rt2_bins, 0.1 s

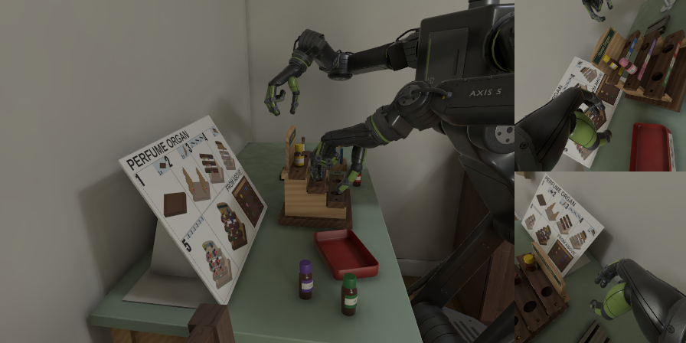R 465 -177 1032, -3 20 -98, 99 17 0, 32, tips 15 23 124, 24 70 126, 6 70 126, -10 40 66, -21 39 60. L 421 189 940, 36 -3 -93, -61 75 -26, 40, tips 15 -20 124, 24 -74 125, 6 -74 125, -10 -40 66, -21 -39 60. Base. Camera 594 846 1185, -4 -95 -31, -100 5 -4

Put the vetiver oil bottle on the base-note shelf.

0 128 128 128 128 128 128 171 128 128 128 128 128 128 128 128 128 128 128 128 128 128 128 129 136 126 127 129 143 150 128 128 128 128 128 128 128 128 128 128 128 128 128 128 128 128 128 128
